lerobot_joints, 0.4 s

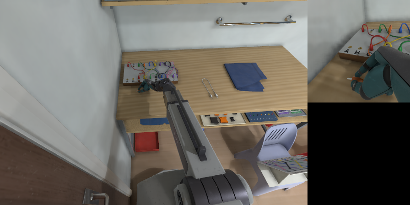R joints -5 77 77 54 -45 -12, 684 207 874, -8 72 -69, 100 8 -3, 0, tips 16 40 122, 16 63 122, 7 33 76, -8 29 70, -17 31 62. Torso joints 635. Base. Head -5 53. Camera 28 165 1606, 60 -5 -80, -8 -100 0
{"j1.pos": -4.6, "j2.pos": 76.5, "j3.pos": 76.9, "j4.pos": 54.0, "j5.pos": -45.3, "j6.pos": -12.0, "grip.pos": 0, "thumb_x.pos": 15.6, "thumb_y.pos": 39.9, "thumb_z.pos": 121.8, "index_x.pos": 15.9, "index_y.pos": 62.5, "index_z.pos": 122.3, "middle_x.pos": 6.7, "middle_y.pos": 33.0, "middle_z.pos": 76.1, "ring_x.pos": -8.1, "ring_y.pos": 29.3, "ring_z.pos": 70.2, "little_x.pos": -16.9, "little_y.pos": 30.9, "little_z.pos": 62.1, "t1.pos": 634.6, "forward.pos": 0.0, "left.pos": 0.0, "turn_left.pos": 0.0, "pan.pos": -4.6, "tilt.pos": 53.2}

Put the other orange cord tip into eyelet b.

{"j1.pos": -8.3, "j2.pos": 84.9, "j3.pos": 57.9, "j4.pos": 43.4, "j5.pos": -40.6, "j6.pos": 4.8, "grip.pos": 0, "thumb_x.pos": 15.4, "thumb_y.pos": 45.1, "thumb_z.pos": 119.9, "index_x.pos": 16.4, "index_y.pos": 59.1, "index_z.pos": 121.3, "middle_x.pos": 6.8, "middle_y.pos": 33.0, "middle_z.pos": 76.7, "ring_x.pos": -8.2, "ring_y.pos": 29.1, "ring_z.pos": 68.9, "little_x.pos": -16.8, "little_y.pos": 31.3, "little_z.pos": 62.5, "t1.pos": 634.6, "forward.pos": 0.0, "left.pos": 0.2, "turn_left.pos": 0.0, "pan.pos": -4.7, "tilt.pos": 53.2}
